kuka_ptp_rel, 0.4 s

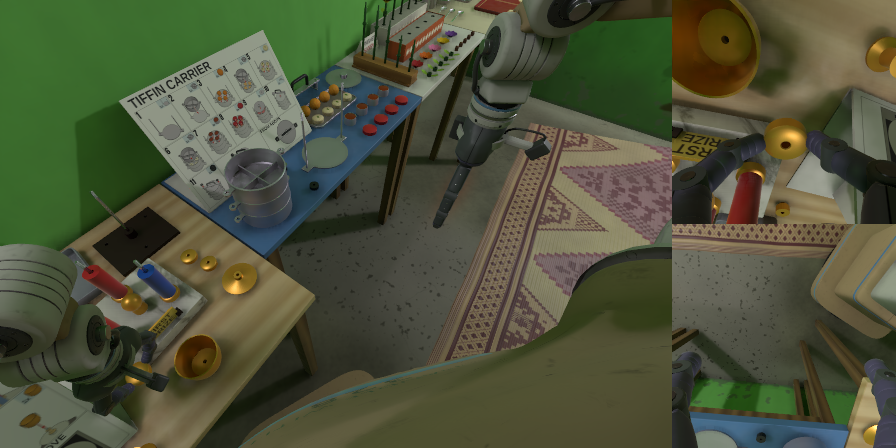R joints 133 62 -129 127 -78 14 30, 300 -387 229, 0 1 -100, -49 87 1, 126, tips 0 -74 146, 0 74 147. L joints 94 14 -121 117 -71 -17 147, 324 202 79, 15 15 -98, -72 70 -1, 30, tips 0 25 145, 0 -21 145. Torso joints 512. Base. Camera 85 -37 622, 52 -28 -81, -48 -88 0

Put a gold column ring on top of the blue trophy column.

R: PTP_REL {A1 0.00, A2 0.00, A3 -0.01, A4 -0.06, A5 -0.01, A6 0.02, A7 -0.06}
L: PTP_REL {A1 11.04, A2 -1.87, A3 2.18, A4 -6.23, A5 1.67, A6 13.03, A7 -12.09}
L: GRIP(13.9)
L: SET_thumb({thumb_x 0.0, thumb_y -6.7, thumb_z -2.4})
L: SET_index({index_x 0.0, index_y 8.4, index_z -3.9})
